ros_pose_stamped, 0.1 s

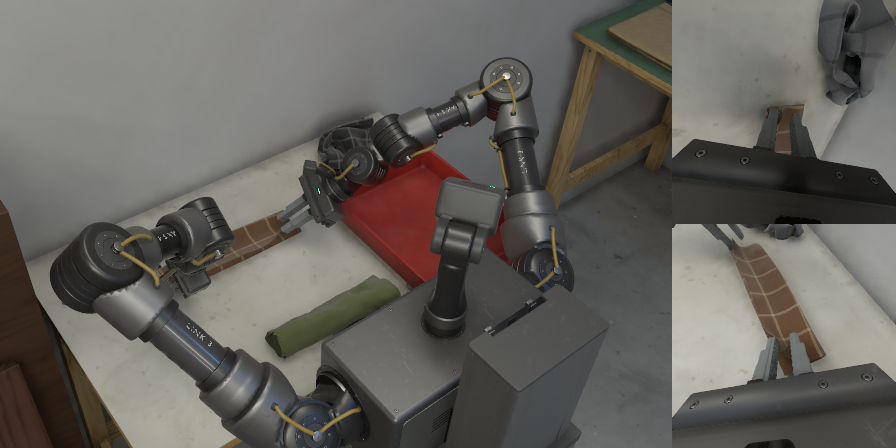R 535 -45 41, 38 65 -65, 92 -28 26, 18. L 542 212 32, 55 -1 -84, 84 -1 55, 18. Base. Camera -474 658 1212, 56 -46 -69, -61 -79 3
right_pose: {position: {x: 0.5352, y: -0.0449, z: 0.0408}, orientation: {x: -0.698, y: -0.583, z: -0.392, w: 0.139}}
right_gripper: {position: 0.0182}
left_pose: {position: {x: 0.5420, y: 0.2119, z: 0.0322}, orientation: {x: 0.683, y: 0.672, z: 0.200, w: 0.202}}
left_gripper: {position: 0.0179}
base: {forward: 0.0000, left: 0.0000, turn_left: 0.000}

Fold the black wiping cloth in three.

right_pose: {position: {x: 0.5322, y: -0.0445, z: 0.0416}, orientation: {x: -0.698, y: -0.583, z: -0.392, w: 0.139}}
left_pose: {position: {x: 0.5390, y: 0.2123, z: 0.0341}, orientation: {x: 0.683, y: 0.672, z: 0.200, w: 0.202}}
base: {forward: 0.0001, left: 0.0000, turn_left: 0.000}
